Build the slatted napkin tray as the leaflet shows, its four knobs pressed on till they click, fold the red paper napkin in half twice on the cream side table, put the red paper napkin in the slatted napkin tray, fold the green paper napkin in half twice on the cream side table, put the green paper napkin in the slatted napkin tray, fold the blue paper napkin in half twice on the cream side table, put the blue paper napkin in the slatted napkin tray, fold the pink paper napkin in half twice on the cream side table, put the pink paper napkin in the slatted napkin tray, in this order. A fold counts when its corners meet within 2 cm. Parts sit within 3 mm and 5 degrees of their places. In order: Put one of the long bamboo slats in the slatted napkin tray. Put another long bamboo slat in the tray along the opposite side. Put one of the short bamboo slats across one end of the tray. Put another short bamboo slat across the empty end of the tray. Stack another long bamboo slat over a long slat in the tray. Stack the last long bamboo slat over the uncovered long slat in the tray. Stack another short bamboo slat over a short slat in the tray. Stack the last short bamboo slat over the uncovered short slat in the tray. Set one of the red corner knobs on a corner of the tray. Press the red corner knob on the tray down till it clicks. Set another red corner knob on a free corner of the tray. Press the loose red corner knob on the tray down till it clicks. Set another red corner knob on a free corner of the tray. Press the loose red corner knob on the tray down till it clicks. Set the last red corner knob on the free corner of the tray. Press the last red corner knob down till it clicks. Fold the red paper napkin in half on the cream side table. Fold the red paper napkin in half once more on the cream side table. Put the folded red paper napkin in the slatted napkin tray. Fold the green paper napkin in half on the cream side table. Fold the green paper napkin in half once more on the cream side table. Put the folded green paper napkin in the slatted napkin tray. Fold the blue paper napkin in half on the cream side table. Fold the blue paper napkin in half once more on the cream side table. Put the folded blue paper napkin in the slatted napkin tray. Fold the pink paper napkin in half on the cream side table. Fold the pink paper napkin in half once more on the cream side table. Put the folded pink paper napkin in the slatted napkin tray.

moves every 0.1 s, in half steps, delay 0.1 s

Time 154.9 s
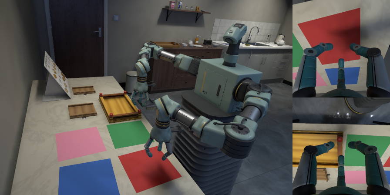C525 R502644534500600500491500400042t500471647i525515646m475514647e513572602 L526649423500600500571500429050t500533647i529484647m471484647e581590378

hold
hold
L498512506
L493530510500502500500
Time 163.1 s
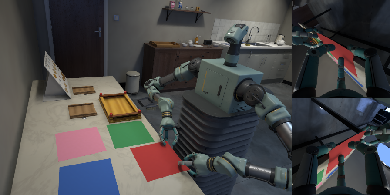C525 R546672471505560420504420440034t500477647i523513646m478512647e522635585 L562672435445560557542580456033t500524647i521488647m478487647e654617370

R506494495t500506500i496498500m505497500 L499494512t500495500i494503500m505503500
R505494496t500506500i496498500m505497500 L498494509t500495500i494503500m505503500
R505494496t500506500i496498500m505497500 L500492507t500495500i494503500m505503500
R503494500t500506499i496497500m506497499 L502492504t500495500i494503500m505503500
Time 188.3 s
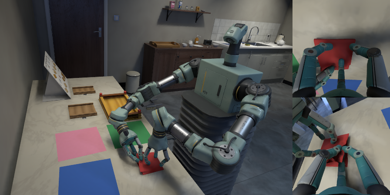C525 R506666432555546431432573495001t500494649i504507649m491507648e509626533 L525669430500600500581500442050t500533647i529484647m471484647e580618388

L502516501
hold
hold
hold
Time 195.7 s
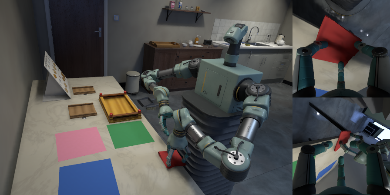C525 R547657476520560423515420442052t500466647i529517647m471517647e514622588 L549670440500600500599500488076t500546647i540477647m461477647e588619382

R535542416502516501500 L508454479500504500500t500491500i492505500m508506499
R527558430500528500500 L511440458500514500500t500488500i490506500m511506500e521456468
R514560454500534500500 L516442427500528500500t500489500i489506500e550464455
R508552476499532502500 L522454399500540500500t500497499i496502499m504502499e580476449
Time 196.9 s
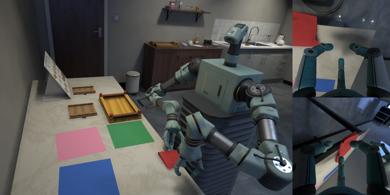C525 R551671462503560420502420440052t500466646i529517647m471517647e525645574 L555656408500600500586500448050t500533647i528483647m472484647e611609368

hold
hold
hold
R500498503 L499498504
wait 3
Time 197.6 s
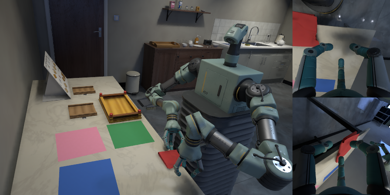C525 R550671462503560420502420440052t500466646i529517647m471517647e525645574 L555656408500600500586500448050t500533647i528483647m472484647e611609368

R501498498
R504498488
R506498472
R513496460
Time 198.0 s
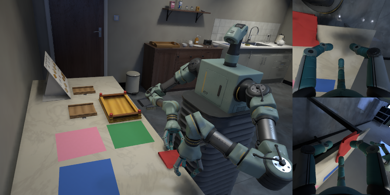C525 R551671459503560420502420440052t500466646i529517647m471517647e525646572 L555656408500600500586500448050t500533647i528483647m472484647e611609368

R518496456t500504500i496498500m504498500
R517496467t500505500
R511498481t500505500i496498500m505497500
R506496495t500505500i496497500m505497500
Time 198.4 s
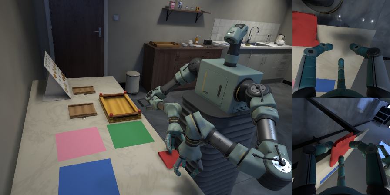C525 R553670454503561420502420439044t500471646i526515647m474515647e526649564 L555656408500600500586500448050t500533647i528483647m472484647e611609368

R506496499t500505500i496497500m505497500
Rt500505500i496498500m505497500
R504496501t500505500i496498500m505497500
R503496500t500505500i496498500m505497500
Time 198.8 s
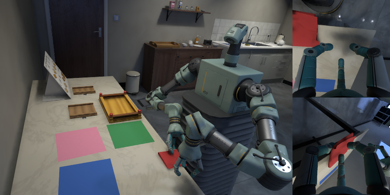C525 R553670453503561420502420440032t500477646i521512647m480512647e526649564 L555656408500600500586500448050t500533647i528483647m472484647e611609368

R504496498t500505500i496498500m505497500
R504496501t500505500i496498500m505497500
Rt500505500i496497500m505497500
R501496506t500505500i496497500m505497500
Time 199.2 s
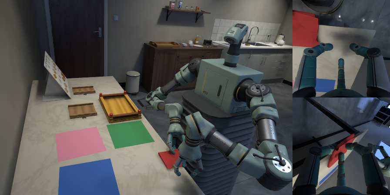C525 R554670453503561420502420440020t500483646i517510647m486508647e526649563 L555656408500600500586500448050t500533647i528483647m472484647e611609368

R500496507t500505500i496497500m505497500
Rt500505500i495498500m505497500
R498496506t500505500i495498500m505497500
R498496506t500505500i495498500m505497500
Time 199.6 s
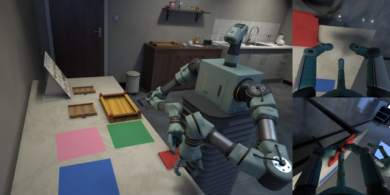C525 R554670454503560420502420440006t500490647i511507647m492505647e526649564 L555656408500600500586500448050t500533647i528483647m472484647e611609368

Rt500505500i495497500m505497499
R498496506t500505500i495497500m506496499
Rt500506499i495497499m507496498
Rt500502499i494496499m506496498
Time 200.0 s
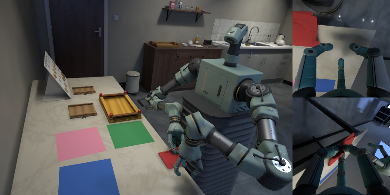C525 R553670454503560420502420440002t500491648i508505648m493505649e526648565 L555656408500600500586500448050t500533647i528483647m472484647e611609368

Ri493496499m503497498
Ri493495498
Rt500506498i495497497m506495497
Rt500509496i492495494m510493494
Rt500510495i490494493m512492493
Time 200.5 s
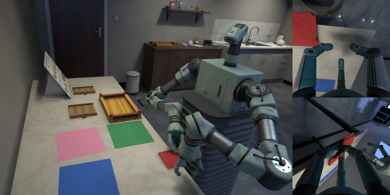C525 R553670454503560420502420440001t500491648i506505649m494505649e526648565 L555656408500600500586500448050t500533647i528483647m472484647e611609368

Rt500510495
hold
R498486503500498500500
R489466502500492500500
R476440502500488500500
R463420503500484500500
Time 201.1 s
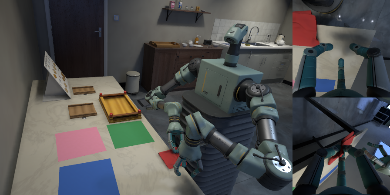C525 R552666455505561421504420439001t500491648i506505648m494505649e522645564 L555656408500600500586500448050t500533647i528483647m472484647e611609368

R450408508
R435402514
R418400524503502500500
R402402532504508501500
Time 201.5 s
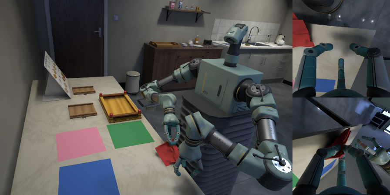C525 R542651456509561421507421439001t500491648i506505648m494505649e510629566 L555656408500600500586500448050t500533647i528483647m472484647e611609368

R393410548504512501500
R390422565504512501500
R392442589503510500500
R396462610
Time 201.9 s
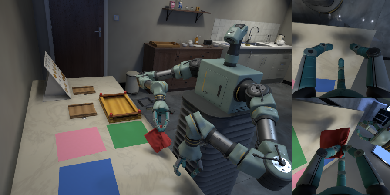C525 R526639464504563422503422437001t500491648i506505648m494505649e506612579 L555656408500600500586500448050t500533647i528483647m472484647e611609368

R403480627500504500500
R407492635
R411496638
R413500637502500501500
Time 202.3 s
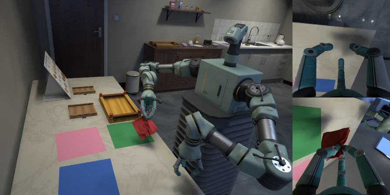C525 R510635484502563423501423437001t500491648i506505648m494505649e515602602 L555656408500600500586500448050t500533647i528483647m472484647e611609368

R413500637
R413500637
R413500637
R415502636
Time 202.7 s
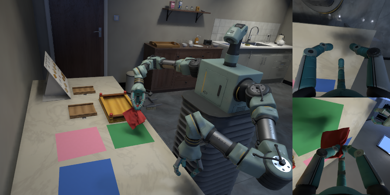C525 R495636507502564423501423436001t500491648i506505648m494505649e526595617 L555656408500600500586500448050t500533647i528483647m472484647e611609368

R423512627
R438528611
R453548590
R467564575502500501500
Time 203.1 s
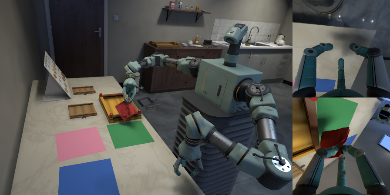C525 R482639527502564423501423436001t500491648i506505648m494505649e531593622 L555656408500600500586500448050t500533647i528483647m472484647e611610368

R478570563
R486566559504500501500
R494558555504500501500
R500548554507500500500
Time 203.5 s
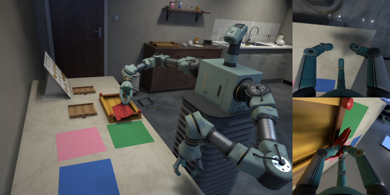C525 R478650538502564424502424436001t500491648i506505648m494505649e533595623 L555656408500600500586500448050t500533647i528483647m472484647e611610368

R502544554507500500500
R504540555507500500500
R505538554507500500500
R505534551507500500500
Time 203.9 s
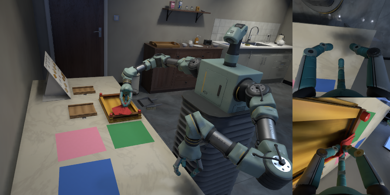C525 R478658548502567426502426433001t500491648i506505648m494505649e535595624 L555656409500600500586500448050t500533647i528483647m472484647e611609368

R504526538
R503514522504500501500
hold
R503498502
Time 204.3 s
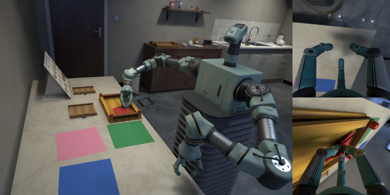C525 R478663554502569428502428431001t500491648i506505648m494505649e536595625 L555656409500600500586500448050t500533647i528483647m472484647e611609368

hold
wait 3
R502496497
hold
hold
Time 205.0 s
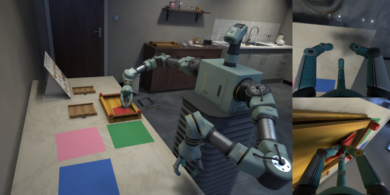C525 R478663554502570428502428430001t500491648i506505648m494505649e536595625 L555656409500600500586500448050t500533647i528483647m472484647e611609368

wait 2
R503494500t500508496i492494495m509493494
R503492500t500501497i500498496m501498496
R503488500t500492498i508503498m492503497
R504488501t500490499i511505499m489505498
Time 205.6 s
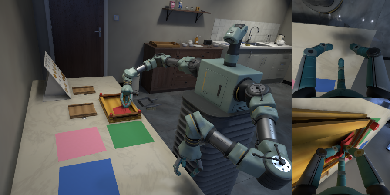C525 R478662554502570428502428430003t500489646i507505646m493505646e536595625 L555656409500600500586500448050t500533647i528483647m472484647e611609368

R510486517t500489500i511506500m489506500
R516482532t500495500i506503501m493504501
R519462541
R517438537m499500500
